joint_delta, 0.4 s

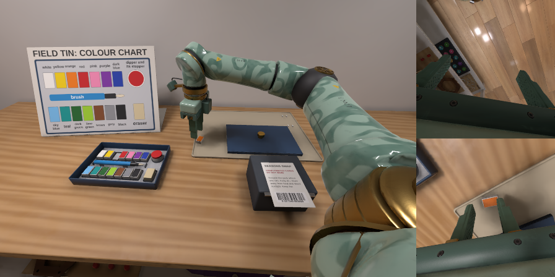R joints 115 62 -88 96 -127 120 -30, 561 -366 52, 1 0 -100, 41 -91 1, 37. L joints 149 82 -102 144 163 -128 110, 338 308 105, -2 0 -100, 0 100 0, 110. Torso joints 146. Base. Head -46 37. Camera 221 -63 369, 55 -57 -61, -72 -69 0

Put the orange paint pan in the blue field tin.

R495515498502498495497500 L500499500500500500501500 B500500500
